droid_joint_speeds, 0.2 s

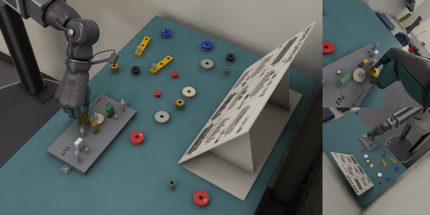R joints -3 79 43 -36 -69 79, 623 -69 56, 0 1 -100, 41 -91 -1, 10, tips 15 25 122, 15 68 123, 7 33 70, -8 28 64, -17 31 57. Torso joints 703. Base. Camera 1211 -422 890, -41 48 -77, 75 66 1

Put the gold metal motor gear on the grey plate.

[0.00, -0.03, 0.002, -0.01, 0.02, 0.01, 1.00, 0.000, 0.000, 0.000, 0.000, 0.000, 0.000, 0.000, 0.000, 0.000, 0.000, 0.000, 0.000, 0.000, 0.000, 0.000, 0.000, 0.000, 0.000, 0.00]
